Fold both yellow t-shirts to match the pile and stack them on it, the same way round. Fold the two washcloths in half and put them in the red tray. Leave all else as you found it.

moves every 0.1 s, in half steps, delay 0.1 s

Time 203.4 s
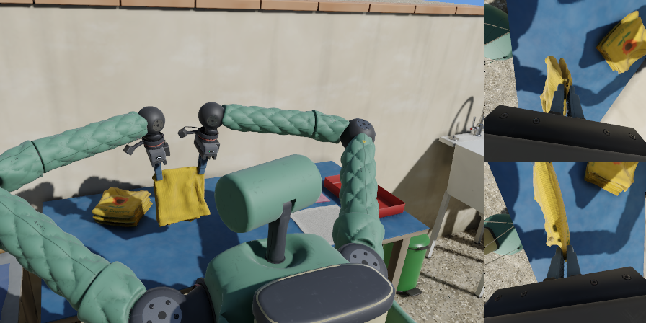C524 R469658576484598508462486591007e604617579 L436658562506598517462486591007e349620460

B502544500
B502536500
B501525500
B500514500
hold
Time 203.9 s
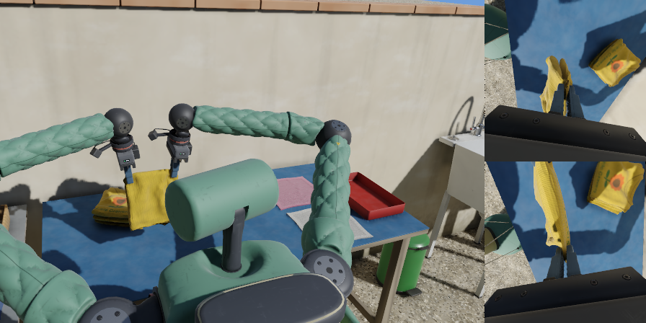C524 R449658569484598508462486591007e585617572 L416658555506598517462486591007e330620453

hold
hold
hold
hold
R501498498
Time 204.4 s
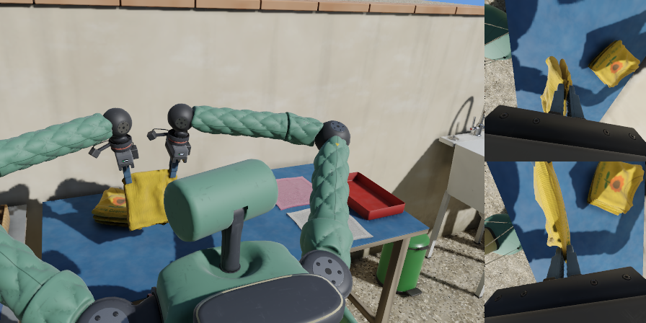C524 R449658568483598508462486591007e583617571 L416658554505598517462486591007e328620452

L504496497
hold
hold
hold
R501496498
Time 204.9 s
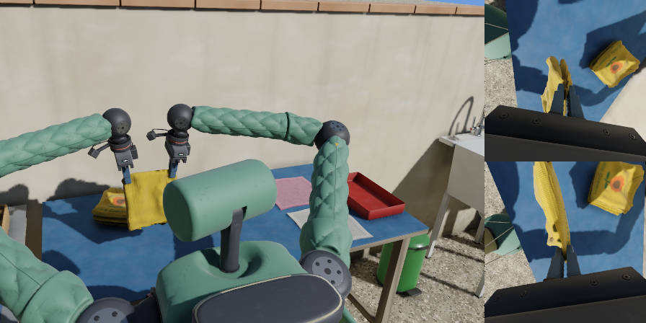C524 R449658568484598508462486591007e583617571 L415658554506598517462486591007e328620452

hold
R499496502 L498496504502502501500
R496496507502502501500 L493496512
R488496518504506502500 L487496525504506502500
R482496529506510501500 L479496539506508501500
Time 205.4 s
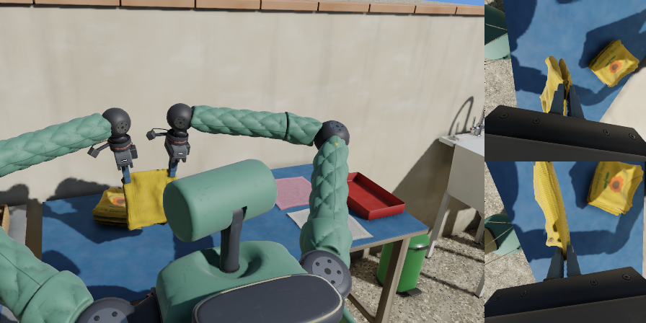C524 R448658569483598508462486592007e583617572 L415658555506598518462486592007e328620453

R478496533506510501500 L476496546506510501500
R477494535506510501500 L474496549506510501500e507510524
R476496537507510504500 L473494551508510502500
R478494536507510504500e471498503 L474492549508510502500
R478494536508510502500 L474494549507510504500
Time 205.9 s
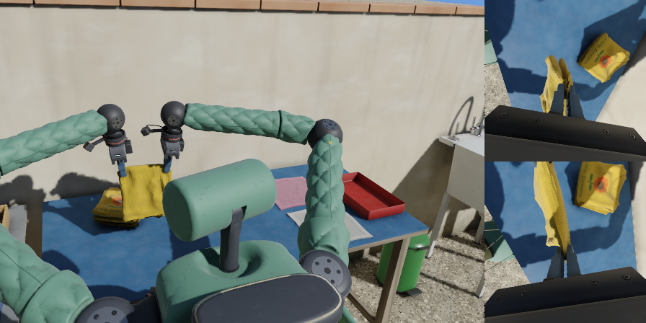C524 R442657578483598514470481594007e577616572 L408658567507597522470481594007e329622456

R476492537508512502500 L474494549507510504500
R477496535506510501500 L475494548508510502500e508514527
R479496534505510503500 L476494546506510501500e509510525
R484496526505508503500 L480494537506508501500
R492496516504506502500 L490496522504506502500
